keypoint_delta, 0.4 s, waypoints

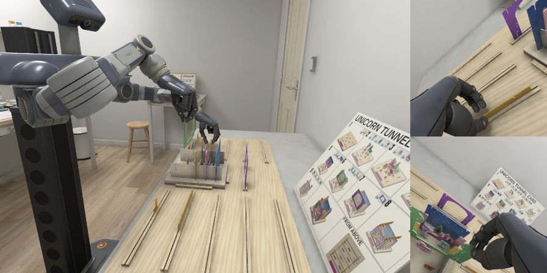R -60 168 746, 8 100 -1, 99 -8 -14, 0, tips 15 42 124, 24 54 126, 7 54 125, -10 43 56, -22 41 51. L 25 347 1064, 6 100 -1, -99 6 15, 13, tips 15 -33 124, 24 -60 125, 7 -61 125, -10 -40 66, -21 -39 60. Base. Camera 1197, 0 29 96, 100 -1 0

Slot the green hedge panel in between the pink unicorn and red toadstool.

R496547500506501500506500500t501511496i498494498m499494497r500500500l500500500 L500516500497501501506501499t500501500i500501500m500500500r500500499l500500500
